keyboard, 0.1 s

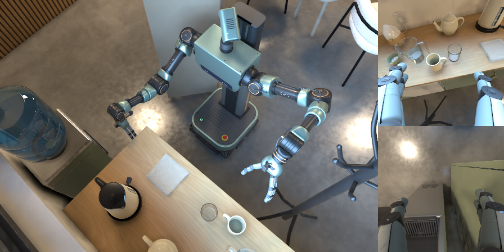R -484 1635 699, -3 100 -2, 73 1 -68, 126, tips 0 -75 146, 12 74 147, -12 74 147. L 198 1261 273, -53 67 -52, -58 16 80, 126, tips 0 75 145, 12 -74 147, -12 -74 147. Camera 2425, -6 92 40, 100 6 0

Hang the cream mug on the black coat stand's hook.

R> f7 L> f6
